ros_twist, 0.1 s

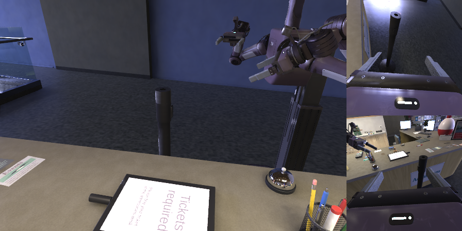R 362 33 1236, 33 91 -24, 94 -34 0, 110. L 265 441 1180, 75 -39 -53, -33 -92 21, 110. Camera 418 1261 1363, 18 -89 -42, -98 -20 -1

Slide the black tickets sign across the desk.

right_twist: {linear: {x: 0.000, y: 0.000, z: 0.000}, angular: {x: 0.00, y: 0.00, z: 0.00}}
right_gripper: {position: 0.110}
left_twist: {linear: {x: 0.054, y: 0.097, z: -0.038}, angular: {x: 0.02, y: 0.08, z: 0.35}}
left_gripper: {position: 0.110}
